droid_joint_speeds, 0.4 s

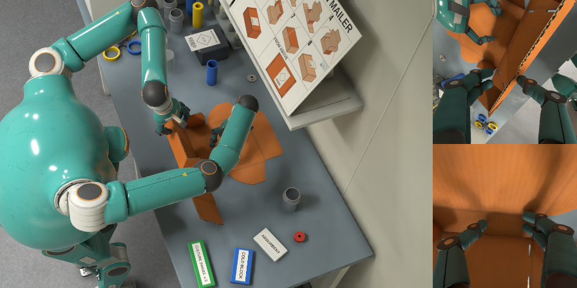R joints 93 22 -74 54 100 -99 131, 486 -27 24, -37 -4 -93, 17 -98 -3, 59, tips 0 -39 145, 12 38 146, -12 38 147. L joints 114 40 -75 122 -87 96 -50, 354 27 183, 27 13 -95, -87 -39 -30, 39, tips 0 29 145, 12 -28 147, -12 -28 147. Torso joints 466. Base. Camera 71 -927 1662, 22 48 -85, 94 -35 4

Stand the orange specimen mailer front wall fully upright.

[0.00, -0.01, 0.00, -0.02, 0.00, 0.00, -0.01, 0.53, 0.000, 0.000, 0.000, 0.000, 0.000, 0.000, 0.000, 0.000, 0.000, 0.52, -0.42, -0.64, -0.71, 0.24, 0.06, 0.72, 0.69, 0.000, 0.000, 0.000, 0.000, 0.000, 0.000, 0.000, 0.000, 0.000, 0.001, 0.000, 0.000, 0.000]
